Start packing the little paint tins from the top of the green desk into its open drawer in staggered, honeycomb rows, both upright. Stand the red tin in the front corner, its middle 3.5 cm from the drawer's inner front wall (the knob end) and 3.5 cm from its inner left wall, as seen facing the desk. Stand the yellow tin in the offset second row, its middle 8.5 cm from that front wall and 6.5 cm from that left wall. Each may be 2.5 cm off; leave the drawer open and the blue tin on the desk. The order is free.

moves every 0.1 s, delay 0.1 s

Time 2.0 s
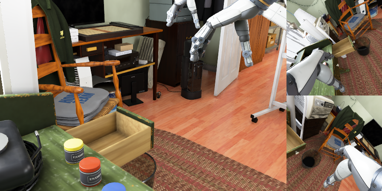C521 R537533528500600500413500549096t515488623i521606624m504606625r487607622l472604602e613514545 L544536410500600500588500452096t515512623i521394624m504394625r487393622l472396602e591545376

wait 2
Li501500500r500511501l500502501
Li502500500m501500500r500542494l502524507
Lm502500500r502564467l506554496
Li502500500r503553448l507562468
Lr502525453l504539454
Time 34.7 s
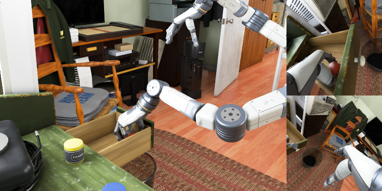C521 R537550528500600500413500549096t515488623i521606624m504606625r487607622l472604602e613531545 L487628468505600500600495499041t515483625i524427626m506428625r490457556l478459551e559585421

L500501500t500489498i499505499m500505498
Lt500499500i500500501m500501500
Lt500502500i500498500m500498500
Lt500504500i500496500m500496500
Lt500509500i500490499m500489500r500501502l500501501
L500501500m500490500r501503503l501502505
Lt500503500m500493500r500502506l500501504
Li500499500m500498500r500501504l500501503
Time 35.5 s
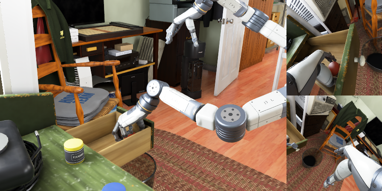C521 R537550528500600500413500549096t515488623i521606624m504606625r487607622l472604602e613531545 L487628468505600500600495499059t515491625i524417625m506418625r490459558l478460553e559585421

L500495500l500500502
L500486500r500500502
L500474499r500500502l501500502
L500463500r500500502
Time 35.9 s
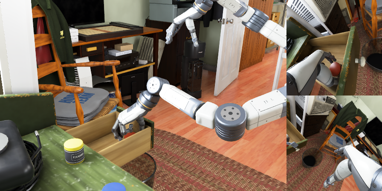C521 R537550528500600500413500549096t515488623i521606624m504606625r487607622l472604602e613531545 L487624468505600500600495499058t515490625i524417625m506417625r490460562l478461556e559584421

L500454499500498501500r500500502l501500502
L500449498500495503500r500500502
L498447493500492504500t500505500i500495500m500495500r500500502l500500502
L495448489501490505500r500500502
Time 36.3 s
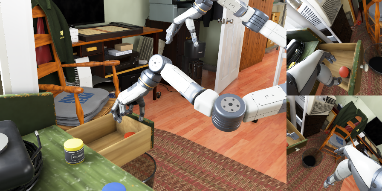C521 R537550528500600500413500549096t515488623i521606624m504606625r487607622l472604602e613531545 L487604467502600501600498504058t515490625i524417625m506417625r490460565l479461558e557577422

L490451481502489506500t500504500
L486458472501489506500m500499500
L481469463501488506500e501483490
L477482457501489506500
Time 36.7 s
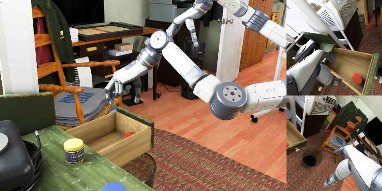C521 R537550528500600500413500549096t515488623i521606624m504606625r487607622l472604602e613531545 L482584457493600502598506520067t515494625i524413625m506412625r490460566l478461559e555569422

L475492454502489506500
L474497452502489507500
L475498453501489507500
L475499453501489506500
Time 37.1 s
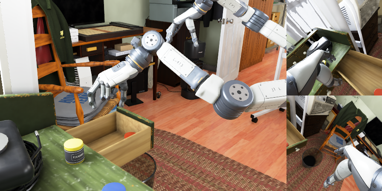C521 R537550528500600500413500549096t515488623i521606624m504606625r487607622l472604602e613531545 L472580437484599502592514536067t515494625i524413625m506412625r490460566l478461559e557566416

L474499453501489507500
L474500453501489507500
L476502457501489506500
L479505462501489506500
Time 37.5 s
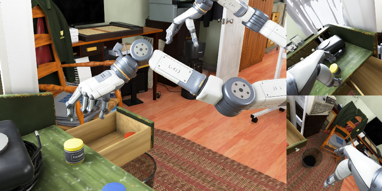C521 R537550528500600500413500549096t515488623i521606624m504606625r487607622l472604602e613531545 L461580415475597500583522551067t515494625i524413625m506412625r490460566l478461559e557563416

L484507474501491506500
L491509485501493505500
L496508496500496503500
L498505498
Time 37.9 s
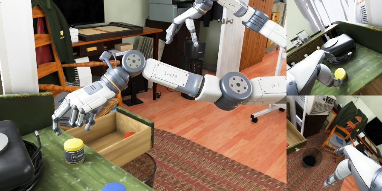C521 R537550528500600500413500549096t515488623i521606624m504606625r487607622l472604602e613531545 L456584405468595498575526561067t515494625i524413625m506412625r490460566l478461559e556561419

hold
hold
hold
L501510502t500496500i500504500m500504500
L501521502501500500500
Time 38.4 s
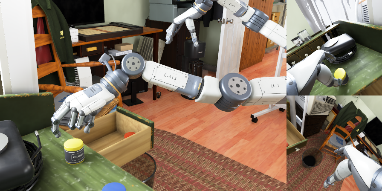C521 R537550528500600500413500549096t515488623i521606624m504606625r487607622l472604602e613531545 L455585405467594498574527561067t515494625i524413625m506412625r490460566l478461559e556563419

L500525501501499500500t500499500i500501500m500501500
L500523501t500495500i500503500m500503500r500500499l501500499
L500519500t500496500i500505500m500505500r500501500l501500500
L500515500i500505500
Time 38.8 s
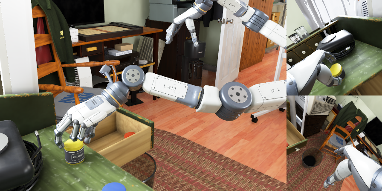C521 R537550528500600500413500549096t515488623i521606624m504606625r487607622l472604602e613531545 L456594406467594498574527562061t515491625i524416625m506415625r490460566l479461559e557568417

L500508501t500496500i500505500m500505500l500500501
Lt500496500i500505500m500505500
Lt500496500i500505500m500505500r500499500
Lt500496500i500505500m500505500
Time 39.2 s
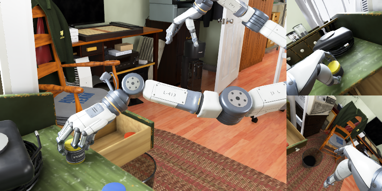C521 R537550528500600500413500549096t515488623i521606624m504606625r487607622l472604602e613531545 L456598406467594498573527562049t515486625i524422625m506422625r490460566l479461560e557570417

L500500500t500496500i500505500m500505500
Lt500501500i500500499m500505500
Lt500498500i500502500m500501500
Lt501489498i499505499m500503498r500500498l500500498
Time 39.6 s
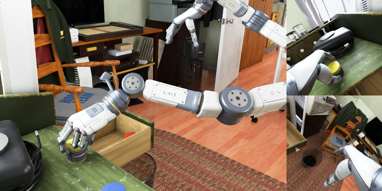C521 R537550528500600500413500549096t515488623i521606624m504606625r487607622l472604602e613531545 L456598406467594498574527562043t515485625i524425626m506427626r490460566l479461560e557570417

Lt501480497i499509499m500506498r500500497
Lt501478495i499510498m500509497l501500497
L500499500t501480496r500500497
L501492501t502479496i499512498m500511497r500500497l501499497
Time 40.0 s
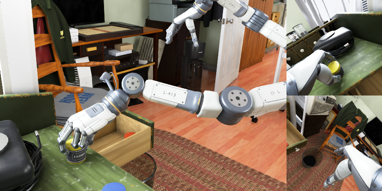C521 R537550528500600500413500549096t515488623i521606624m504606625r487607622l472604602e613531545 L456598406467594498574527562041t515482624i524426625m506427625r490460564l479461558e557570417

L501484503500501501500
L504480511500507501500r500500497l500500498e503496489
L508481520500514500500r500500497l500500498e507498481
L512488527500518499500
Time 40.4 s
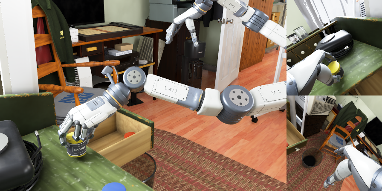C521 R537550528500600500413500549096t515488623i521606624m504606625r487607622l472604602e613531545 L456592408466594500576527559040t515483625i524427625m507428625r490460561l479460555e557568415

L513495533500519500500t502478495r500499497l500499498
L513500535500519500500
L513502534500519500500
L512503534500520500500r499499499l500499498
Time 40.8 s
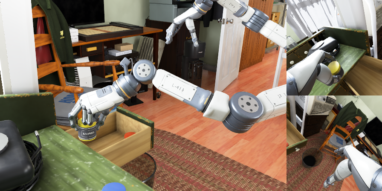C521 R537550528500600500413500549096t515488623i521606624m504606625r487607622l472604602e613531545 L461589422468594508589527536040t515483625i524427625m507428625r490459557l479459553e561571407

L512503534501520500500
L513502535501520500500
L513503535500519500500t503478495r500498499
L512504535500520500500
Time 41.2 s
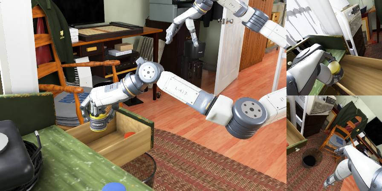C521 R537550528500600500413500549096t515488623i521606624m504606625r487607622l472604602e613531545 L466590438472594518596527508040t515483625i524427625m507428625r490458556l478458551e562573405

L512505534500519500500
L512506535500519500500
L511509534500520500500
L509514527501519500500
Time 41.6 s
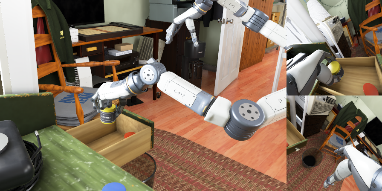C521 R537550528500600500413500549096t515488623i521606624m504606625r487607622l472604602e613531545 L472593455479594526593527476040t515483625i524427625m507428625r490457556l478458551e561576409

L507515519501516500500
L504513511500513500500
L501510505500511500500
hold
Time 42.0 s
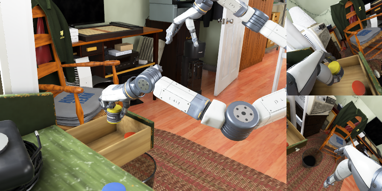C521 R537550528500600500413500549096t515488623i521606624m504606625r487607622l472604602e613531545 L474599463485594530586527458040t515483625i524427625m507428625r490457556l478458551e560578411

L500501500
L500500500500500500500
L500500499
hold
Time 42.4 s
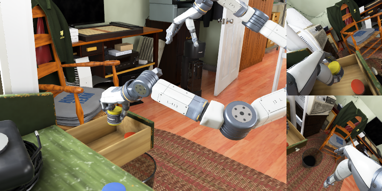C521 R537550528500600500413500549096t515488623i521606624m504606625r487607622l472604602e613531545 L474600463487594531584527453040t515483625i524427625m507428625r490457556l478458551e560578412

hold
hold
L499511499
L498523499500501500500
L498533500500502500500
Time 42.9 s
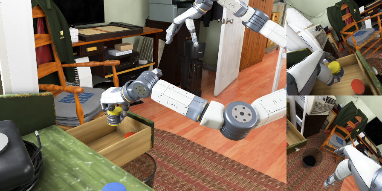C521 R537550528500600500413500549096t515488623i521606624m504606625r487607622l472604602e613531545 L474602463487594531584527453040t515483625i524427625m507428625r490457556l478458551e560579412

L498538501500502500500
L499537501e502512504
L500535500499501500500e502510504
L500528500e501508505
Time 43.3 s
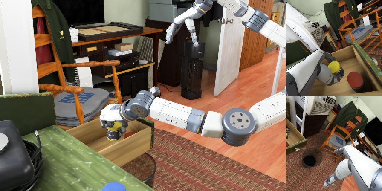C521 R537550528500600500413500549096t515488623i521606624m504606625r487607622l472604602e613531545 L474617463488594531583527451040t515483625i524427625m507428625r490457556l478458551e561584414

L500522500500501500500
L500515500500502500500
L500510500
L499504500
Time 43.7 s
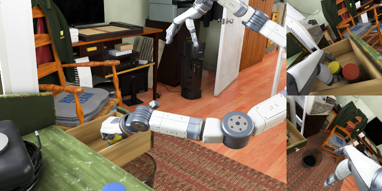C521 R537550528500600500413500549096t515488623i521606624m504606625r487607622l472604602e613531545 L474628463488595531582527449040t515483625i524427625m507428625r490457556l478458551e562588416

L500503500
hold
hold
Lt500489498i499506499m500505499
Lt500501500i500501500m500501500
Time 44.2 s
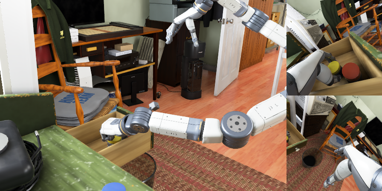C521 R537550528500600500413500549096t515488623i521606624m504606625r487607622l472604602e613531545 L473628463488594531582527449040t516482624i524426625m507428625r490457556l478458551e561588417

Lt500502500i500498500m500498500
Lt500504500i500496500m500496500
Lt500507500i500491500m500490500r500501502l500501501
Lt499507500m500490500r500504504l501502505
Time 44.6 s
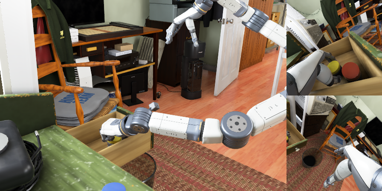C521 R537550528500600500413500549096t515488623i521606624m504606625r487607622l472604602e613531545 L474629463489595530582526449047t516486624i524423626m507425625r490457556l478458551e561588417

Lt499503500i500495500m500494500r500501505l500501504
Lt499500500i500499500r500501503l501502504
L500495500i500501500r500499504l500501504
L500486500t500499500l501501504
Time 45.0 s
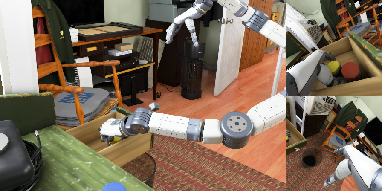C521 R537550528500600500413500549096t515488623i521606624m504606625r487607622l472604602e613531545 L474629463489595530582526449058t515490624i524417626m507417625r490459561l478461555e562588417

L500475500r500499503
L500464499r500500502
L500456499l500500501
L501451500r500501501
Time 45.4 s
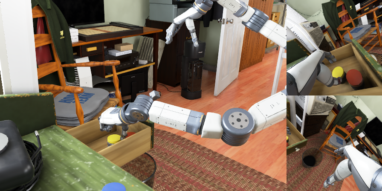C521 R537550528500600500413500549096t515488623i521606624m504606625r487607622l472604602e613531545 L473616463488594531582527449057t515490624i524417626m507417625r490458564l479461559e561584415

L500452500r500501501
L500461499
L500475499r500501501
L500489500
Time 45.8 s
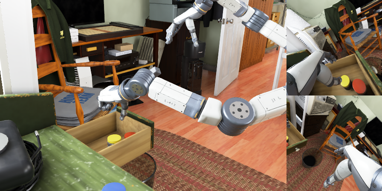C521 R537550528500600500413500549096t515488623i521606624m504606625r487607622l472604602e613531545 L474598463488594531582527449057t515490624i524417626m507417625r490460565l479461559e559577414

hold
hold
L500501500500500501500
hold
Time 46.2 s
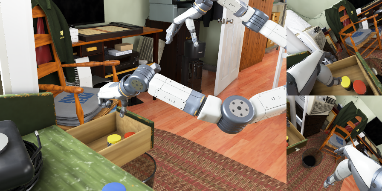C521 R537550528500600500413500549096t515488623i521606624m504606625r487607622l472604602e613531545 L474596463488594531582527449057t515490624i524417626m507417625r490460566l479461559e558575415

hold
hold
hold
L500500500
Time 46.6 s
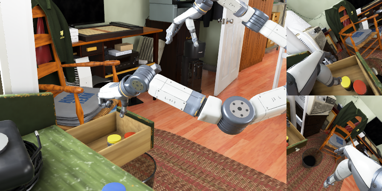C521 R537550528500600500413500549096t515488623i521606624m504606625r487607622l472604602e613531545 L473596463488594531582527449057t515490624i524417626m507417625r490460566l479461559e559576414

hold
hold
hold
hold
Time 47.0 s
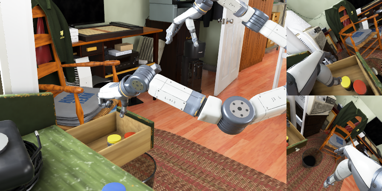C521 R537550528500600500413500549096t515488623i521606624m504606625r487607622l472604602e613531545 L473596463488594531582527449057t515490624i524417626m507417625r490460566l479461559e559576414

done
